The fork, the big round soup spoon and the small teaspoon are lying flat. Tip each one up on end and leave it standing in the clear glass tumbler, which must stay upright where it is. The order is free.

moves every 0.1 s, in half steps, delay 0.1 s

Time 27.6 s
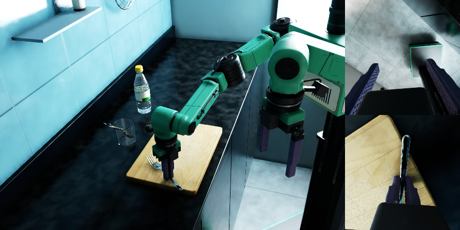C534 R482698452496600504417499444008e538628501 L546629387501600500460500592080e618591383

R492442514492528521500
R488436519488540528500e475496574
R483436524484546533500
R477438529482548534500
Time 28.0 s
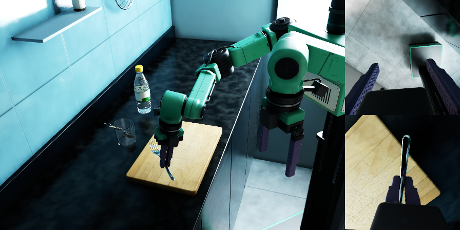C534 R479686455478598500408480466008e532629517 L546629387501600500460500592080e618591383

R474440532477548535500
R471442535474548534500
R469444543472546533500
R465448548470544533500
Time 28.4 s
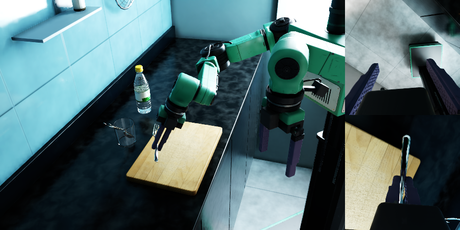C534 R473673462453588495412453505008e530630531 L546629387501600500460500592080e618591383

R463450550465542534500
R464452554461538533500
R463454556460536532500
R461458557458534531500
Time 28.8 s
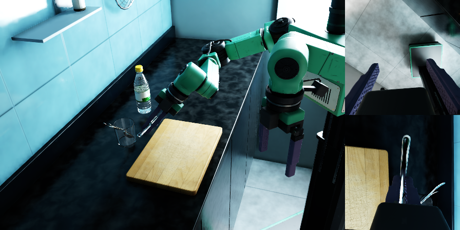C534 R465662473431572491433441545008e533633544 L546629387501600500460500592080e618591383

R461462557455532533500
R460464559451528532500
R462466560449526531500e528506554
R461470562449522531500
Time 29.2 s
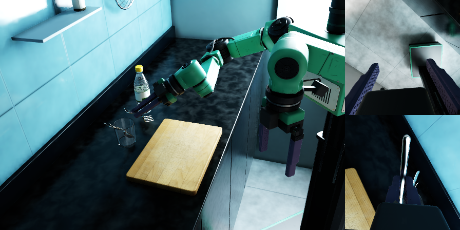C534 R455654486414549488460450577008e538636557 L546629387501600500460500592080e618591383

R464472560447518531500
R464476558446516530500
R465480556446512528500
R466486559454508524500
